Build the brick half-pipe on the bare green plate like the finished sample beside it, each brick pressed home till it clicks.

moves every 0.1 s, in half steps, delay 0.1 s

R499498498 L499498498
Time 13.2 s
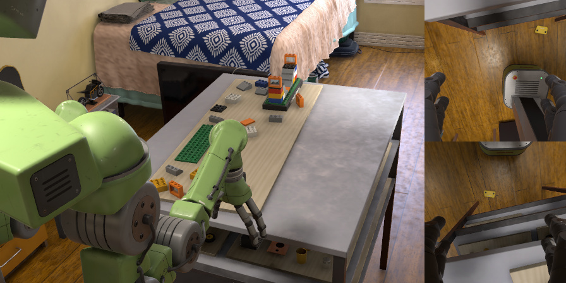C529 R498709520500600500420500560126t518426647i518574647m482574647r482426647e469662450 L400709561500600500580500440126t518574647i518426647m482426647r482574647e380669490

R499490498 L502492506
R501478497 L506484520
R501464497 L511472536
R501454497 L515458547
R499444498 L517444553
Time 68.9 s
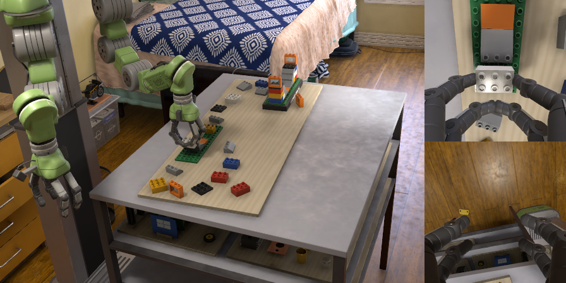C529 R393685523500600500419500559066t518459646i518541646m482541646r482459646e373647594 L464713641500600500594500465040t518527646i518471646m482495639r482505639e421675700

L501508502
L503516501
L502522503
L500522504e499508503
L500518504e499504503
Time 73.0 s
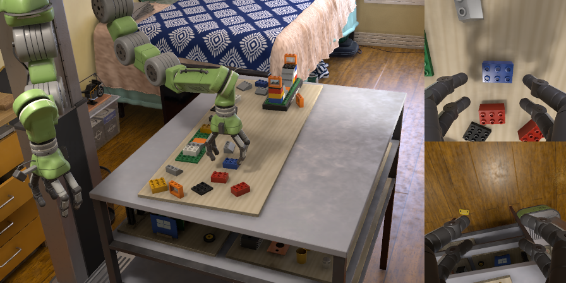C529 R393685523500600500419500559066t518459646i518541646m482541646r482459646e373647594 L497716619499600501593501464072t518544647i518456646m482457646r482543646e446661676

hold
hold
L498518501t500497500i500503500m500503500r500497500
L498536501499500498500t500492500i500508500m500509500r500491500
L498532504t500488500i500512500m500512500r500488500
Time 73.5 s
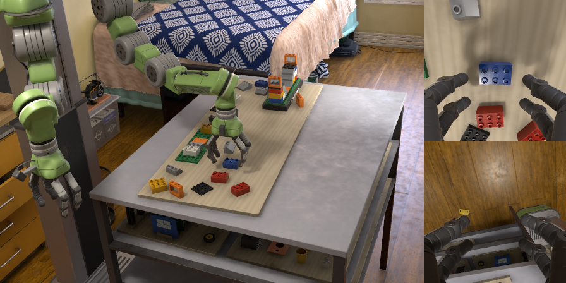C529 R393685523500600500419500559066t518459646i518541646m482541646r482459646e373647594 L497720619500600500593500464066t518541647i518458646m482459646r482541646e446663676

L498518504t500488500i500512500m500512500r500488500
Lt500488500i500512500m500512500r500488500
Lt500488500i500512500m500512500r500488500
Lt500494498i500509498m500508498r500492498
Lt500481493i500530489m500525490r500475490
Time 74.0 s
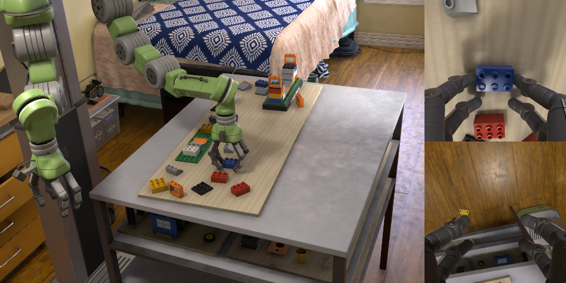C529 R393685523500600500419500559066t518459646i518541646m482541646r482459646e373647594 L497722619500600500593500464043t518528647i518469647m482477646r482523646e446664677

Lt500469485i500547476m500538478r500462479
Lt500464483i500550472m500538477r500462477
Lt500460481i500553470m500526484r500474484
Lm500525486r500475486
Lt500462482
Lm500525484r500475484
L498494504
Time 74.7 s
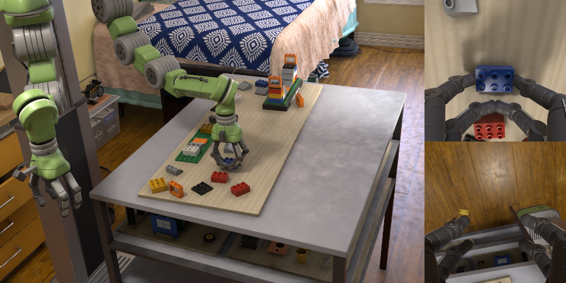C529 R393685523500600500419500559066t518459646i518541646m482541646r482459646e373647594 L497722619500600500593500464040t518527646i518470646m482495640r482505640e446664677

L495480503
L485466507
L463464516
L439472527
L420476534500498500500
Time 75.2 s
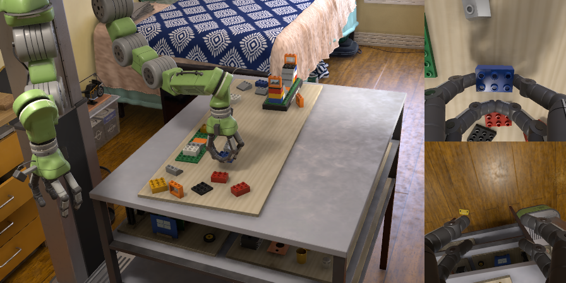C529 R393685523500600500419500559066t518459646i518541646m482541646r482459646e373647594 L490716621501600500593499464040t518527646i518470646m482495639r482505640e440666680

L409476539
L405480541501498502500
L408484537
L420494531
L439502527
